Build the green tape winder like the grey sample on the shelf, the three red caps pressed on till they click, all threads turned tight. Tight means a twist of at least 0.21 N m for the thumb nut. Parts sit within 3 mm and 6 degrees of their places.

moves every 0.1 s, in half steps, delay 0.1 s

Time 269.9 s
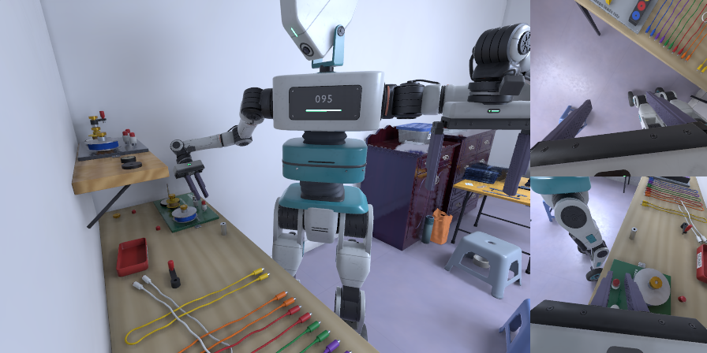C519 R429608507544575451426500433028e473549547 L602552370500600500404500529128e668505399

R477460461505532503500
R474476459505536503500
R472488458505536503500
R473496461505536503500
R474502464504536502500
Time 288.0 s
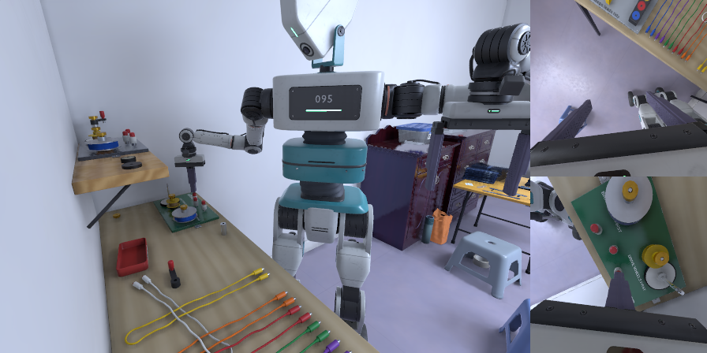C519 R412613535500600500400500501000e486558543 L602552370500600500404500529128e668505399

R499516502
R499524502
R500530500
R500536500
R500538500
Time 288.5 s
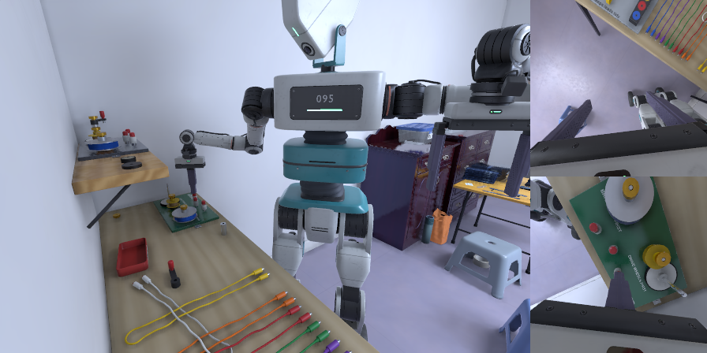C519 R412614535499600500400499501000e486558542 L602553369500600500404500529128e668505399

hold
hold
R500518500
R501500498
R504488488
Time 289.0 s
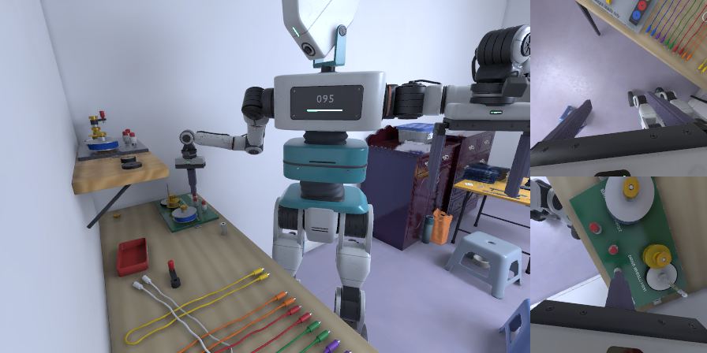C519 R412614535500600500400500501000e486558542 L602553370500600500404500529128e668505399

R508482475
R516486452
R520496436
R518504444
R512510464
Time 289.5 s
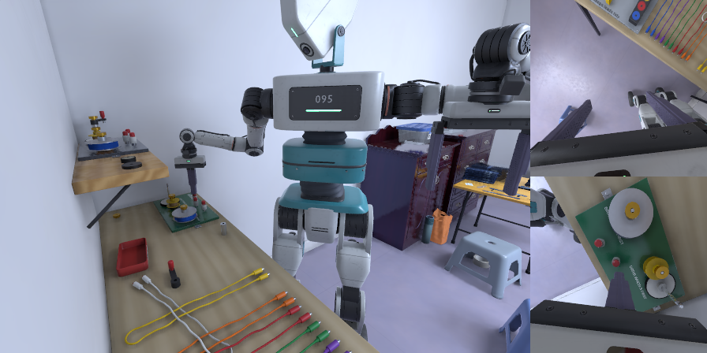C519 R416611524500600500400500501000e487561540 L602552370500600500404500529128e668505399

R507516481
R503518495
R500520500
R499524502
R500532500
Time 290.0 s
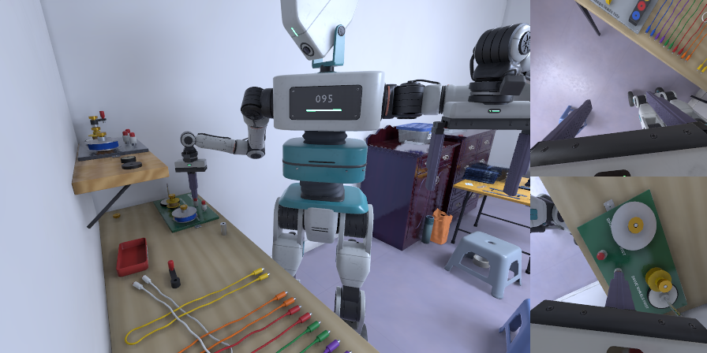C519 R417614520499600500400499501000e488562539 L602552369500600500404500529128e668505399

R499536502
R499538502
hold
hold
R499518502
R500500500
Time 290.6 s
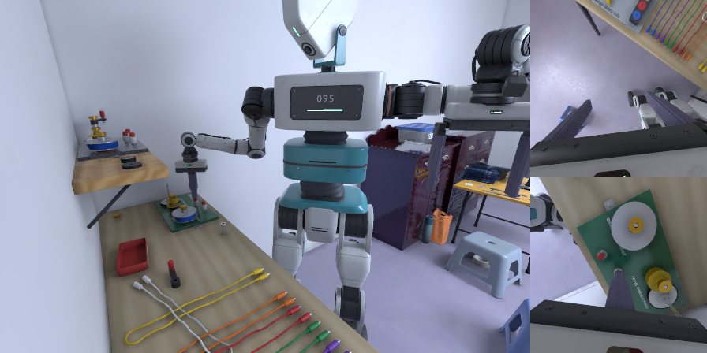C519 R417614520499600500400499501000e488563539 L603553369500600500404500529128e668505399

R508488493
R521482482
R540486467e525500499
R550496456
R543504461
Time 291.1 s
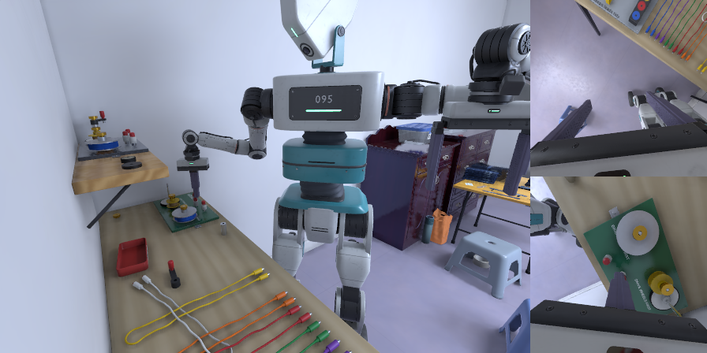C519 R423611515500600500400500501000e493563538 L602552370500600500404500529128e668505399

R528510472
R514516487
R504520497
R501520503
R499524502
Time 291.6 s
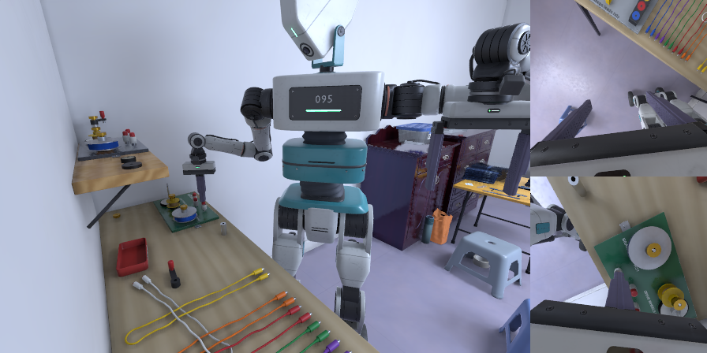C519 R429614510499600500400499501000e497565537 L602552369500600500404500529128e668505399

R499532502
R499536502
R499538502
R496504500500500500510
R496504500500500500505
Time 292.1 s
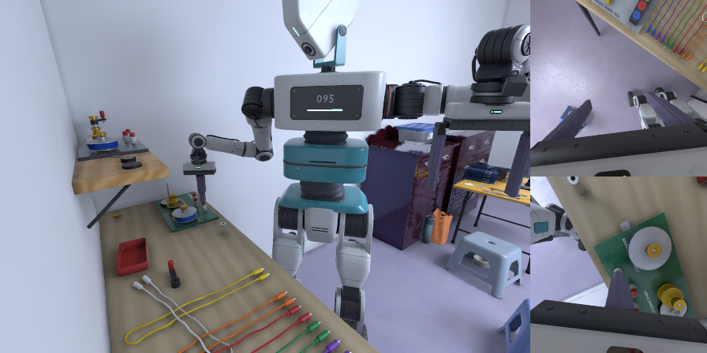C519 R429614510499600500400499501000e497565537 L603553369500600500404500529128e668505399

R497506501500500500500
hold
R506506501
hold
R499502502
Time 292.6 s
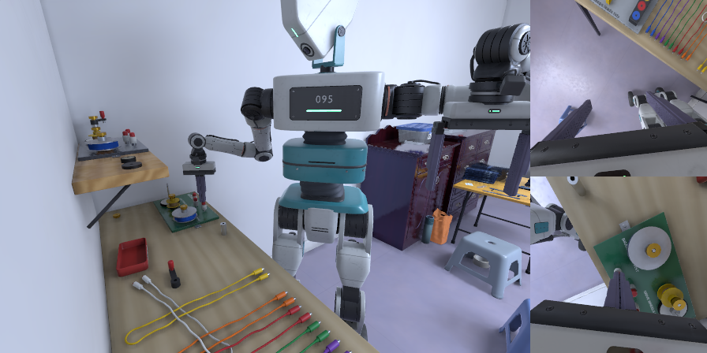C519 R428614510499600500400499501000e496565536 L602552370500600500404500529128e668505399

R501498503499500497500
R501496503
R499496502
hold
hold
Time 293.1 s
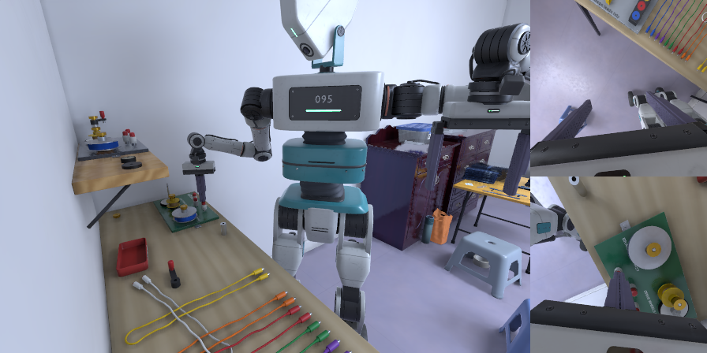C519 R428613510500600500400500501000e496565537 L602552370500600500404500529128e668505399

hold
R500506500
R500512500
R501516498
R501520498500502500500
R501526498
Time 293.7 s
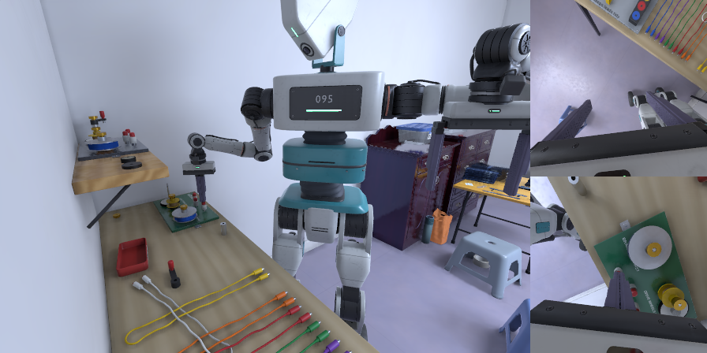C519 R428614510500600500400500501000e496565536 L602552369500600500404500529128e668505399

R501532498
hold
R503534499
hold
hold
R501516498
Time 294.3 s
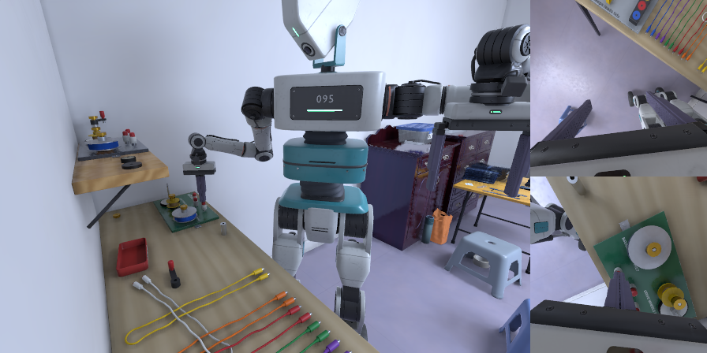C519 R428614510499600500400499501000e497565536 L602553369500600500404500529128e668505399

R502496496
R506478492498498499500e498480517
R514462482495494502537e499466529
R527474460488486501500e511480514
R539496434485480499500
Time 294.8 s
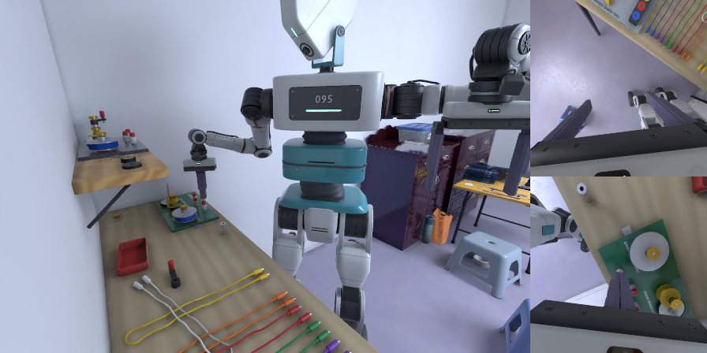C519 R431609507500600497400500498000e496562540 L602552370500600500404500529128e668505399

R549512419481476497500
R552516412477474497500
R553514410476472494500
R552510412479472493500
R551502414479472493500
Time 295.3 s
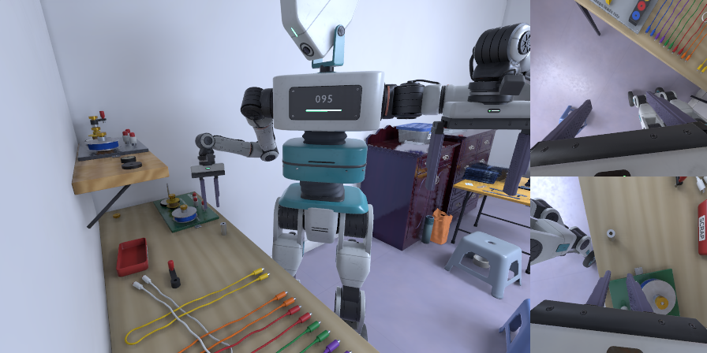C519 R446612482507597477404500471037e503566535 L602552370500600500404500529128e668505399

R551498419479472493500
R545496426480476492500e489506494
R536500440484480492500e478494511
R523512465489486494500e485492512
R513520484495494497500e499498502
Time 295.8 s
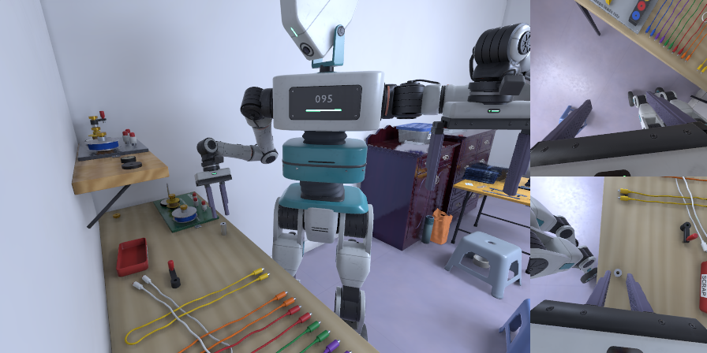C519 R457612464519592465412500452037e501567534 L602552370500600500404500529128e668505399

R505514494e504500497
Re502500496
R500500500500500500500
hold
R498502499
R501518494
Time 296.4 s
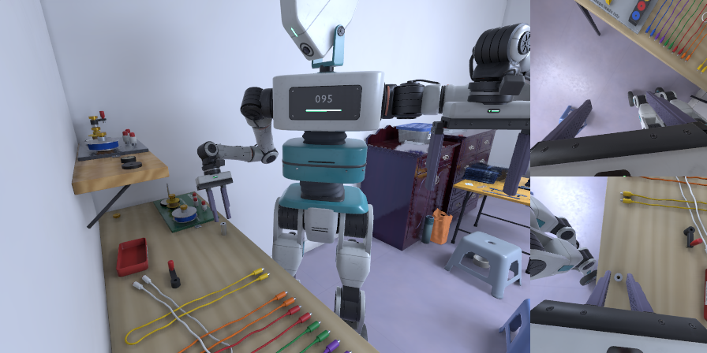C519 R457614463520592465413500451037e501567534 L602552370500600500404500529128e668505399

R506534489
R506536489
R502530496
R500518500
hold
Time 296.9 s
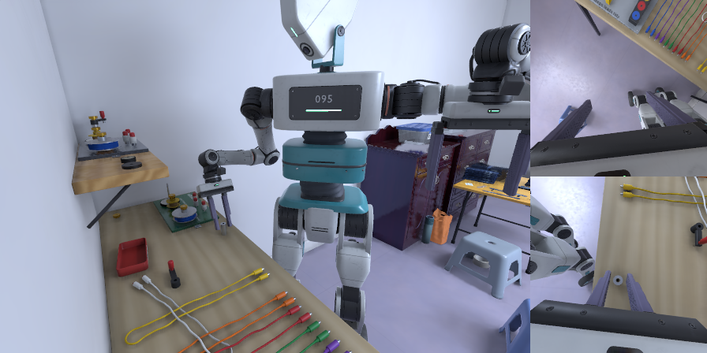C519 R458622462520591465413500451037e503568532 L602552370500600500404500529128e668505399

hold
R499500502500500500475
hold
R500500500
hold
hold
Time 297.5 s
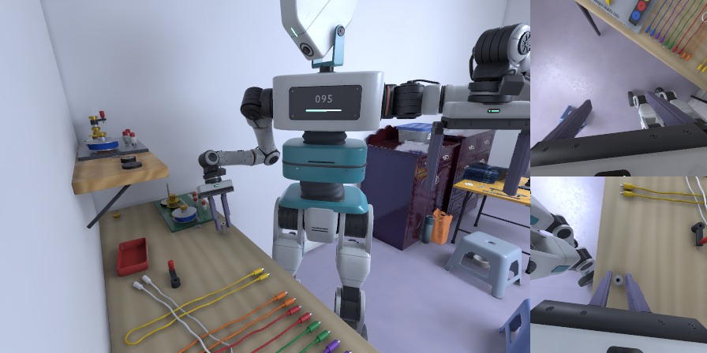C519 R458622462520591465413500451020e503568532 L602552370500600500404500529128e668505399

hold
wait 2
R495484504500502500500
R487468511498506499500
R466460530498518499500
R442460551500528500500
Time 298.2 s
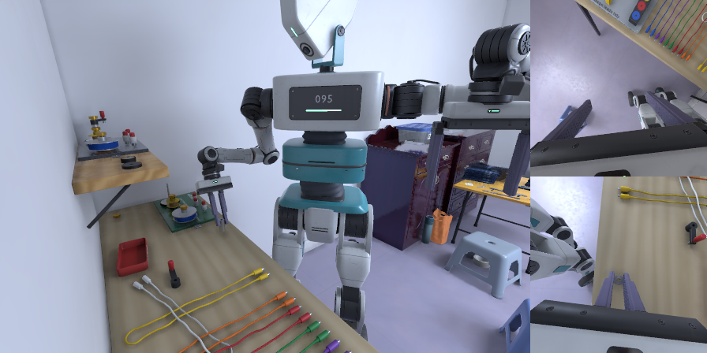C519 R456617463518591463411500455020e503568533 L602552370500600500404500529128e668505399

R428464564500534500500
R422470568500536500500
R420474571500538500500
R420474571502538501500
R420472571502538501500
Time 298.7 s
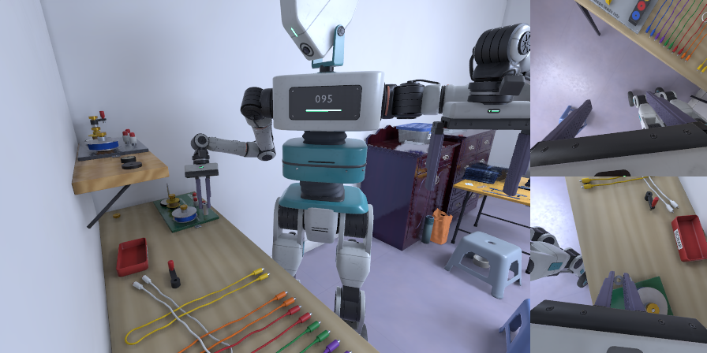C519 R435608482506591459401500487020e500564537 L602552370500600500404500529128e668505399

R420472571502536501500
R420474571500536500500
R422474572500538500500
R421472574502538501500
R422472572502538501500
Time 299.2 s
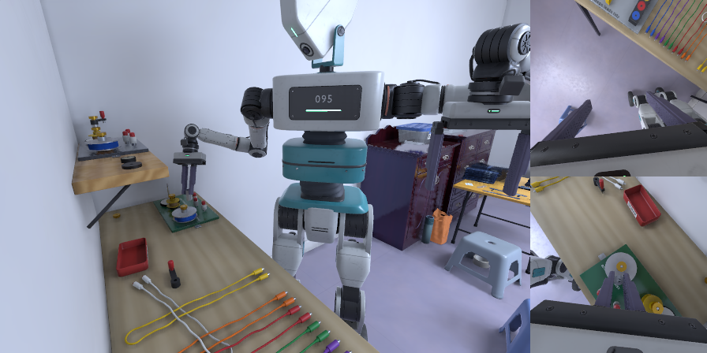C519 R414601501492591459402501522020e491561540 L602552370500600500404500529128e668505399

R422472572502538501500
R421472574502538501500
R421472574502538501500
R424474573502538501500
R431482568502534501500
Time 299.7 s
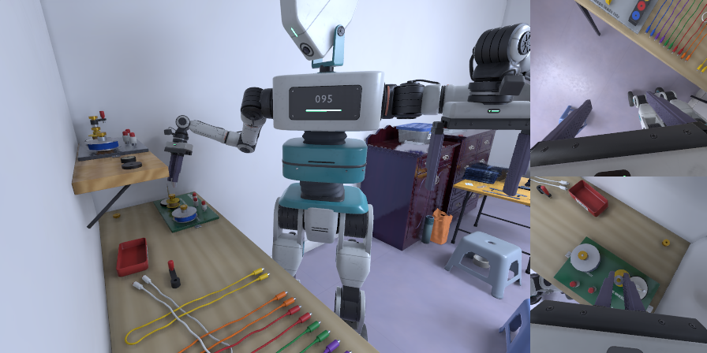C519 R392593522478591465417501555020e479556543 L602552370500600500404500529128e668505399

R440490559502530501500
R458502541504522502500
R476512524504514502500
R491510509
R497504501
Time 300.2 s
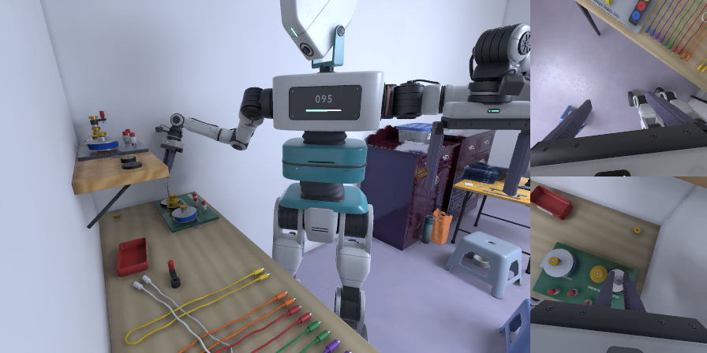C519 R380592533471591472430500572020e471553543 L602552370500600500404500529128e668505399

hold
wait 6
R503502499
R503504499
R502506501
R502508501
